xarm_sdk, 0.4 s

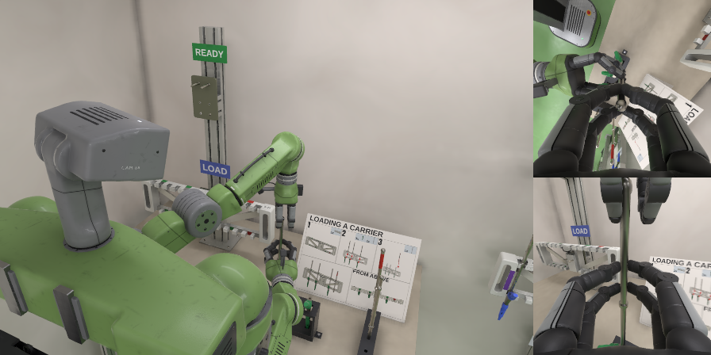R 615 -86 321, 91 42 1, 42 -91 1, 4, tips 18 -7 144, 18 13 147, -18 12 147, -18 -8 145. L 625 -95 407, 0 0 -100, 91 41 0, 0, tips 18 4 145, 18 -6 145, -18 -5 147, -18 6 146. Base. Camera -274 -407 1056, 82 34 -46, 39 -92 2
right.set_servo_cartesian([615.0, -85.6, 320.5, 44.3, -89.5, 160.3])
right.set_gripper_position(26)
right.move_thumb(18.1, -7.1, 144.5)
right.move_index(18.4, 12.8, 147.2)
right.move_middle(-18.4, 11.6, 146.6)
right.move_ring(-18.4, -7.9, 145.0)
left.set_servo_cartesian([624.9, -94.7, 406.6, -179.8, 0.0, 114.1])
left.set_gripper_position(0)
left.move_thumb(18.4, 4.1, 144.7)
left.move_index(18.4, -5.7, 144.8)
left.move_middle(-18.4, -5.0, 146.6)
left.move_ring(-18.4, 6.0, 146.4)
base.move(0.0, 0.0, 0.0)

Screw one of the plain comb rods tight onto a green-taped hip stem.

right.set_servo_cartesian([613.1, -84.6, 320.8, 81.7, -89.8, 132.1])
right.set_gripper_position(0)
right.move_thumb(18.1, 0.8, 140.7)
right.move_index(18.4, -13.2, 133.2)
right.move_middle(-18.4, -9.3, 135.6)
right.move_ring(-18.4, 9.1, 137.0)
left.set_servo_cartesian([628.0, -94.2, 406.7, -179.9, 0.2, 123.6])
left.move_thumb(18.4, -2.9, 141.6)
left.move_index(18.4, 7.4, 138.8)
left.move_middle(-18.4, 12.1, 137.5)
left.move_ring(-18.4, -11.1, 138.4)
